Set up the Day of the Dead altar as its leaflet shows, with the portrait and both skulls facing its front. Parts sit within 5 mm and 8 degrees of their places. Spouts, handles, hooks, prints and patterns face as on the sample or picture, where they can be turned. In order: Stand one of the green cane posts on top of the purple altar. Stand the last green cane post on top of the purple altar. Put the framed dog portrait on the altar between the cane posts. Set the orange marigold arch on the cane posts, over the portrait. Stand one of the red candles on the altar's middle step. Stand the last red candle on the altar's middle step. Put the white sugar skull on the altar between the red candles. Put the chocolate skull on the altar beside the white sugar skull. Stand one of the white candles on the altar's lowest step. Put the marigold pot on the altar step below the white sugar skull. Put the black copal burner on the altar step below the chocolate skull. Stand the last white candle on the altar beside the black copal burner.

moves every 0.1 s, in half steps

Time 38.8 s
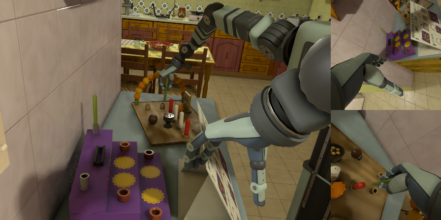C524 R515619568510600502401510489006t514530604i518548605m503549606r489544603e551525528 L528560324500600500566500425080t513510603i518411604m503411605r489410602e610491319

R477466395498492498500t499508498
R479468395498494498500
R481472397498494498500
R477474395498494500500m500497498
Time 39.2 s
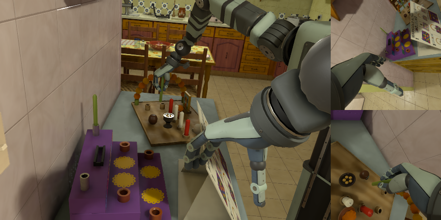C524 R509612546511599502402511484006t513530604i518548605m503549606r489544603e541510514 L528560324500600500566500425080t513510603i518411604m503411605r489410602e610491319

R475474394500494500500t499506498i500498499
R477472395500492498500t499505499
R477472395498492498500t500504499i500499500m500497499
R477474397500494498500i500498500m500496499
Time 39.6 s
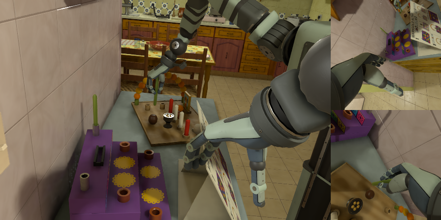C524 R502607522511599502403511479006t513530605i518548605m503550605r489544603e536500497 L528560324500600500566500425080t513510603i518411604m503411605r489410602e610491319

R477476397500494498500t500505498
R477476397500494500500t500504498m501497499
R475476396500494500500t499503499i500499500
R475476394498494500500m501498499
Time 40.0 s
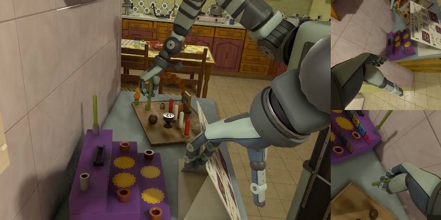C524 R496602499512599503404512475006t513530604i518548605m503549606r489544603e535493479 L528560324500600500566500425080t513510603i518411604m503411605r489410602e610491319

R477476397500494500500t500504499m500497499
R475478396500492500500
R475478398500492500500m500498499
R475478396500494500500
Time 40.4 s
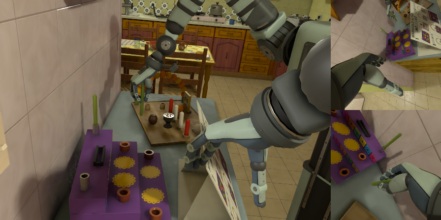C524 R490598476512599504406513470007t513530604i518548605m503549606r489544603e537489462 L528560324500600500566500425080t513510603i518411604m503411605r489410602e610491319

R475478396500494500500t500503499i500500499
R473480396500494500500
R475480398500494500500
R475480396500494500500t500506498i499498499m500497498
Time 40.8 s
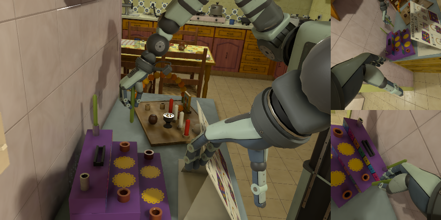C524 R484594452512599505407513465007t513530604i518549605m503549606r489544603e542488447 L528560324500600500566500425080t513510603i518411604m503411605r489410602e610491319

R475482396500494500500t500509497i499496499m500496498
R475484398500494500500t500510497i499495499
R473484398500494500500t500510497m500495498
R473482398498494500500
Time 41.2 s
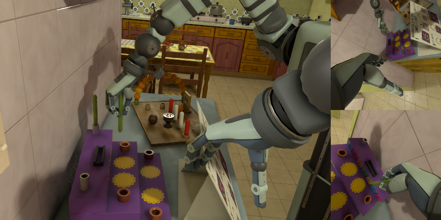C524 R478590429513599506409514461005t513531604i517548605m503549605r489544603e545491436 L528560324500600500566500425080t513510603i518411604m503411605r489410602e610491319

R475484396498492500500t500507498i500496499
R475486398500492500500t499505499i500498499m501496499e491526480
R473486396500494500500t499504499m501497499e485534481
R474488400500494500500i500499500
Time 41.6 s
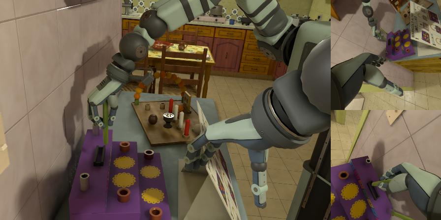C524 R471587405513599506411515456006t513530605i518548605m503549605r489544603e544496431 L528560324500600500566500425080t513510603i518411604m503411605r489410602e610491319

R476494403500494500500t499504499m500498499
R478500411498496500500t499503499i500499500
R484508438498496502500
R491514468
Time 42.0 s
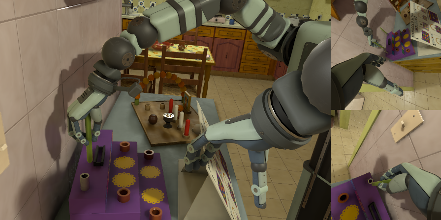C524 R466588386513599507413515453007t513530605i518548605m503549606r489544603e540506426 L528560323500600500566500425080t513510603i518411604m503411605r489410602e610491319

R498510489t500503499i500500499m501498499
hold
hold
Rt500505499i500498500m500497499
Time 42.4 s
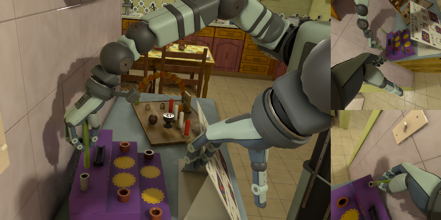C524 R466589384513599507413514452007t513530605i518549605m503550605r489544603e540509426 L528560324500600500566500425080t513510603i518411604m503411605r489410602e611491319

R502498502t500507498i500497500m500496499
Rt500508497i500496499m500496498
R501500504m500495498r500499500
R501500506t500506498m500496498
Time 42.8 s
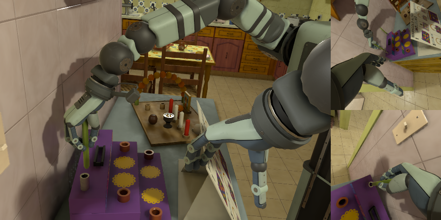C524 R465589384513599507413514452005t513530604i518548605m503549605r489544603e540509426 L528560323500600500566500425080t513510603i518411604m503411605r489410602e611491319

Ri499498500
Rt500507498m501496498
Rt500508498i499497499
Rt500507498
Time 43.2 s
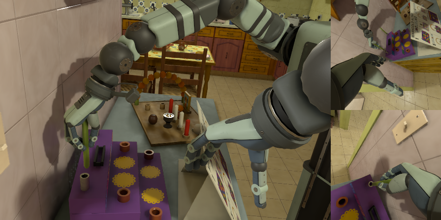C524 R465589384513599507413514452006t513530604i517548605m503549605r489543603e540509426 L528560324500600500566500425080t513510603i518411604m503411605r489410602e611491319

R499502504500500498500t500506498i500498499m500496499
R493508505m500497499
R493514505498500500500t500505499
R497518504498500500500m501496499
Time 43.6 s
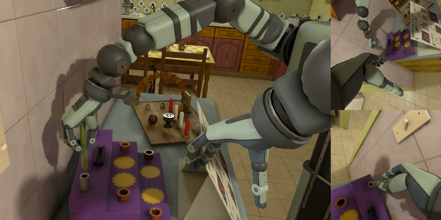C524 R464591385513599506413515452006t513530604i518548605m503549606r489543603e538511426 L528560323500600500566500425080t513510603i518411604m503411605r489410602e611491319

R502520502
R502522502i500499500m501497499
R502520502t499504499
R501516504t499503499i500499500
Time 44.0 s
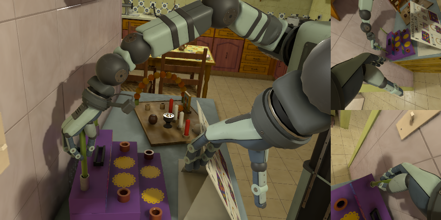C524 R464596385514599506414515452006t513530605i518548605m504549606r489543603e537514426 L528560323500600500566500425080t513510603i518411604m503411605r489410602e611491319

R501512504t499502499i499500500
Rm500498499
hold
hold
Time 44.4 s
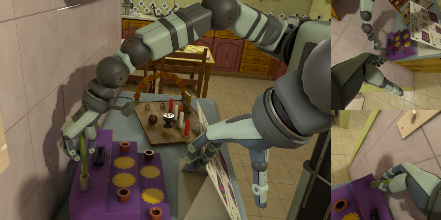C524 R464597385513599506413515452007t513529605i517549605m504549605r489543603e536515426 L528560323500600500566500425080t513510603i518411604m503411605r489410602e610491319

R506508503t500504499i501499499
R505514505t500505499
R505520505
R503524505t500507498i500498500m500498499
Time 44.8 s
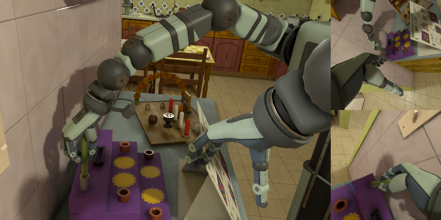C524 R464599385513599506413514452007t513529605i518548605m504549605r489543603e536516426 L529560324500600500566500425080t513510603i518411604m503411605r489410602e610491319

R504526503t500508498i499497500
R503528505
R503524505t500507498i500498499
R503518505t499506498i500499499
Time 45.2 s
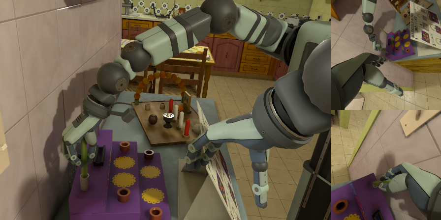C524 R464601385513599506413514452006t513529605i518547605m503549605r489543603e536518426 L528560324500600500566500425080t513510603i518411604m503411605r489410602e610491319

Rt499505499i500500499
Rt499504499
R503514505t499506498i500499500
R502522502
R502528502t500507498
